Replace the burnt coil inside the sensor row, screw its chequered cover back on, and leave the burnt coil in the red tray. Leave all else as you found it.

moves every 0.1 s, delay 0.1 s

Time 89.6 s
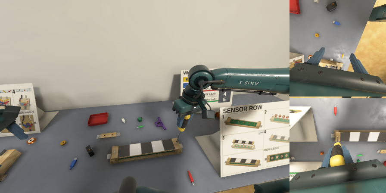C535 R541584320500600501402500481029e612525296 L396580285500600500517500401080e368541217 E492534

R500499500500557500500
R500500500500557500500e498494500
R500500500500557500500
R500499500500556500500
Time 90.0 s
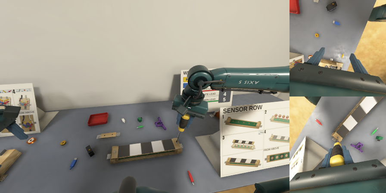C535 R541584320501600501420500560029e611522296 L396580285500600500517500401080e368541217 E492534

R500500500500557500500e497494500
R500500500500557500500
R500499500501557500500
R500499500500557499500e499493499
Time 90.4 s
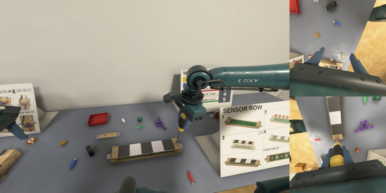C535 R541584320501600500480500598029e611521296 L396580285500600500517500401080e368541217 E492534

R500500500500557500500
R500500500500556500500
R500500499500556500500e499494498
R500500500500557500500
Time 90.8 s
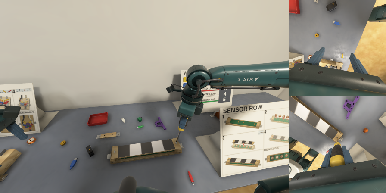C535 R541584320501600499559500581029e610519295 L396580285500600500517500401080e368541217 E492534

R500500500500557500500
R500499500500557500500e498493498
R500500500500557500500
R500500500500555499500
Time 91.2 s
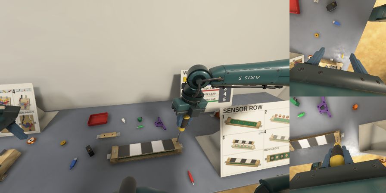C535 R541584320500600498599500510029e610516294 L396580285500600500517500401080e368541217 E492534

R500500499500543499500
R500500500500529500500
R500503500500515500500
R500506500500503500500
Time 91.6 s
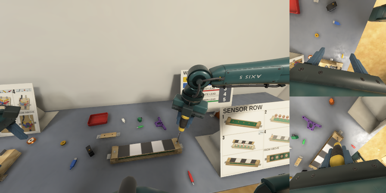C535 R541584320500600499586499449029e610515294 L396580285500600500517500401080e368541217 E492534

R500505500500490500500e499499501
R500505500500478500500
R500505500500463500500
R500505500500450500500
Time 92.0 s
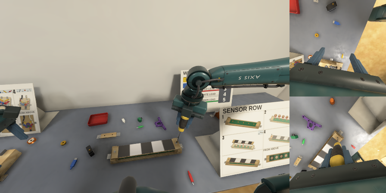C535 R541585320501600499593499464029e609515295 L396580285500600500517500401080e368541218 E492534

R501505500499444500500e502507502
R501505500499442500500e501506502
R501505500499442500500e503506501
R501505500500442500500e503507501
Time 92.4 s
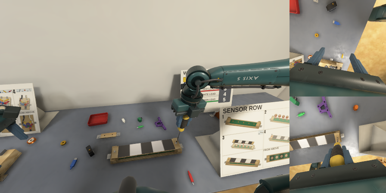C535 R541585321501600499591499542029e610517295 L396580285500600500517500401080e368541218 E492534

R502505500500442500500e502507501
R502505500500442499500e501507502
R501505500500442499500e501507502
R502505500500442499500e500507502
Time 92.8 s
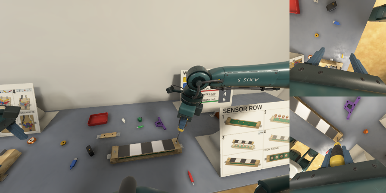C535 R541585320501600500530499595029e611520296 L396580285500600500517500401080e368541218 E492534

R502505501500442499500e501505501
R502505501500442499500
R501505501500442499500
R501505501500442499500
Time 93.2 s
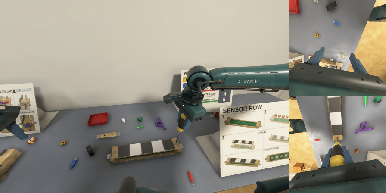C535 R541585320500600501459499591029e611521296 L396580285500600500517500401080e368541218 E492534

R502505501501442499500e500505501
R502505501501442499500e502504500
R501505501501442499500e501505501
R501505502501442499500e501506501
